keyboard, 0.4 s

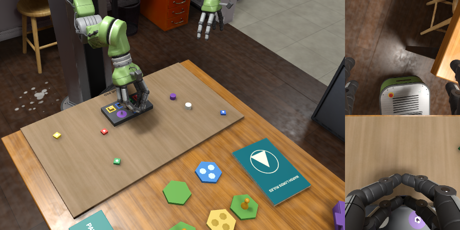R -61 742 752, 31 88 -36, -76 0 -65, 0, tips 18 -7 146, 18 6 146, -18 9 147, -18 -7 147. L 221 733 1236, 8 97 -23, -54 -15 -83, 126, tips 18 74 147, 18 -74 147, -18 -74 147, -18 74 147. Camera 832, 5 71 70, 100 -7 0

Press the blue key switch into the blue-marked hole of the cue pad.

R> a43 f11 w44 e2
